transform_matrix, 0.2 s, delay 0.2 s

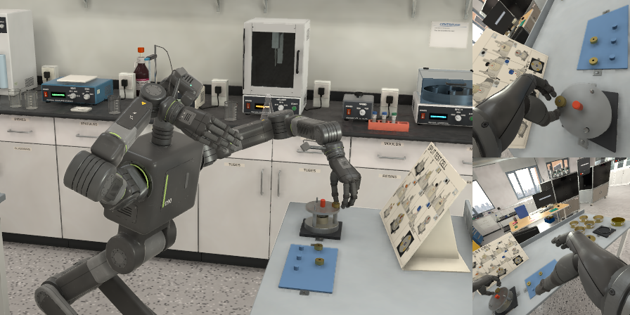R 369 -139 373, 52 63 -58, 82 -56 13, 96, tips 15 -12 123, 21 106 124, 4 106 125, -13 107 122, -28 104 102. L 560 248 99, 0 0 -100, -86 51 0, 28, tips 16 -25 124, 24 -68 125, 6 -68 125, -10 -41 65, -21 -39 59. Base. Camera 1179 -1576 819, -46 84 -29, 88 48 1
right matrix: 0.244 0.820 0.518 0.369 0.539 -0.558 0.630 -0.139 0.806 0.126 -0.578 0.373; gripper: 0.096; thumb: 0.015 -0.012 0.123; index: 0.021 0.106 0.124; middle: 0.004 0.106 0.125; ring: -0.013 0.107 0.122; little: -0.028 0.104 0.102
left matrix: -0.513 -0.859 -0.001 0.560 -0.859 0.513 0.001 0.248 0.000 0.001 -1.000 0.099; gripper: 0.028; thumb: 0.016 -0.025 0.124; index: 0.024 -0.068 0.125; middle: 0.006 -0.068 0.125; ring: -0.010 -0.041 0.065; little: -0.021 -0.039 0.059
base: 0.000 0.000 0.000

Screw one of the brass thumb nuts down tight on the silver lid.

right matrix: 0.244 0.820 0.518 0.369 0.538 -0.559 0.631 -0.139 0.807 0.125 -0.578 0.372
left matrix: -0.514 -0.858 0.000 0.540 -0.858 0.514 0.003 0.223 -0.002 0.001 -1.000 0.099; gripper: 0.027; thumb: 0.015 -0.026 0.124; index: 0.023 -0.067 0.125; ring: -0.010 -0.040 0.065
